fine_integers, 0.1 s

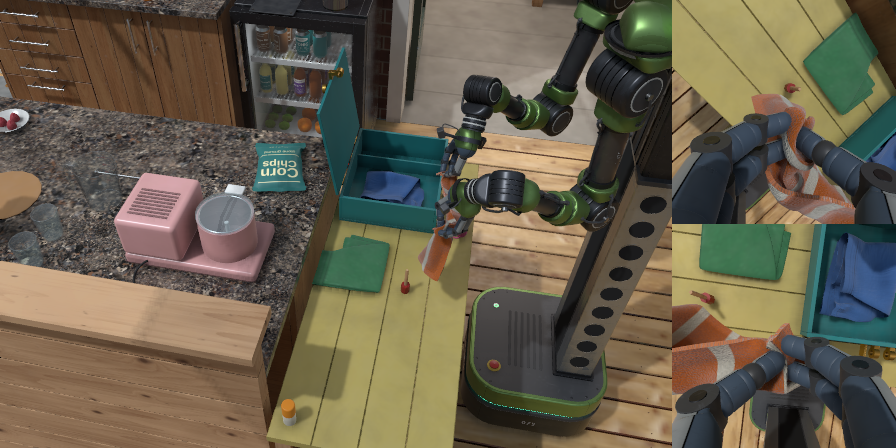R 411 112 305, 31 0 -95, 20 -98 7, 0, tips 0 -8 144, 12 6 147, -12 8 146. L 402 332 304, 30 0 -95, 67 -71 21, 0, tips 0 15 144, 12 -2 146, -12 -1 146. Base. Camera 437 1481 1472, 14 -68 -72, -98 -20 -1
41125,11206,30487,30527,3265,4879,0,0,-816,14423,1152,615,14690,-1152,786,14596,40187,33195,30403,27688,11467,4324,0,0,1524,14377,1151,-234,14563,-1152,-110,14553,0,0,0

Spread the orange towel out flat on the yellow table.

41176,11245,30608,30537,3236,4894,0,0,1682,12853,1151,-1628,13482,-1152,-1316,13532,40239,33225,30487,27688,11446,4347,0,0,-960,13095,1152,1683,13470,-1151,1892,13398,0,-17,-3
